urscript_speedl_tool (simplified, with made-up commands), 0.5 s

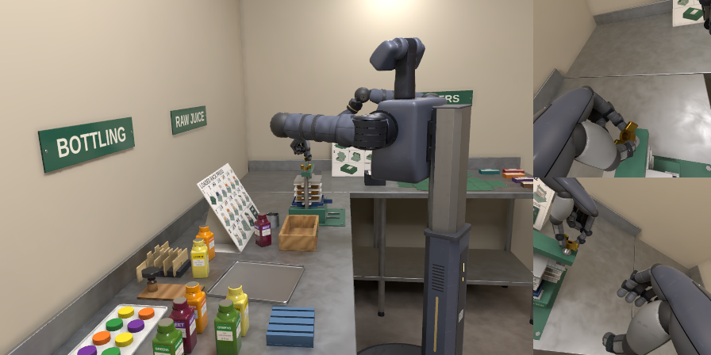R 342 248 2004, 0 100 0, -90 0 43, 52, tips 15 13 124, 21 80 125, 4 80 125, -13 81 122, -27 83 109. L 180 327 1938, 32 94 11, 34 0 -94, 6, tips 15 -33 124, 16 -61 126, 6 -45 63, -11 -43 56, -22 -42 51. Base. Camera 1414, -1 21 98, 100 5 0

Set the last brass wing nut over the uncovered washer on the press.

right: speedl(in_tool([0.000, 0.000, 0.000, 0.00, 0.00, 0.00]), a=5)
right: rq_move(116)
right: set_thumb([0.000, 0.000, 0.000])
right: set_index([0.000, 0.000, 0.000])
right: set_middle([0.000, 0.000, 0.000])
right: set_ring([0.000, 0.000, 0.000])
right: set_little([0.000, 0.000, 0.000])
left: speedl(in_tool([0.007, -0.001, 0.004, 0.00, -0.32, 0.00]), a=5)
left: rq_move(255)
left: set_thumb([0.000, 0.000, 0.000])
left: set_index([0.000, 0.000, 0.000])
left: set_middle([0.000, 0.000, 0.000])
left: set_ring([0.000, 0.000, 0.000])
left: set_little([0.000, 0.000, 0.000])
set_base([0.000, 0.000, 0.000])
